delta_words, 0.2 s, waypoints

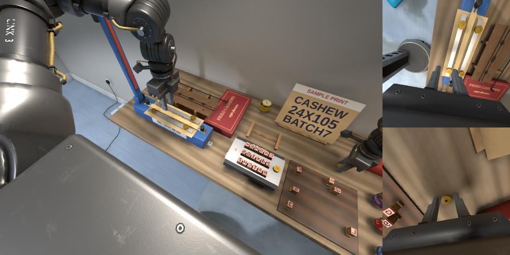R 622 615 264, 0 100 0, 73 0 69, 36. L -88 413 422, 0 100 0, 53 0 85, 27. Base. Camera 621, 0 80 60, 100 0 0

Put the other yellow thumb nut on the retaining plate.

R right 1 close 36 L right 0 B500500500
